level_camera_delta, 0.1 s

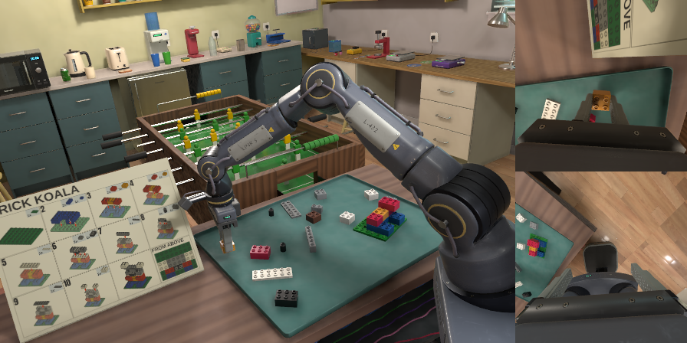R 642 262 868, 0 100 0, 96 0 -28, 110. L -140 594 886, 0 100 0, -33 0 94, 30. Base. Camera 642, -4 41 91, 100 10 0

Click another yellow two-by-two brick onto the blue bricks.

R500500500500500500500 L544477510500495500470 B500500500
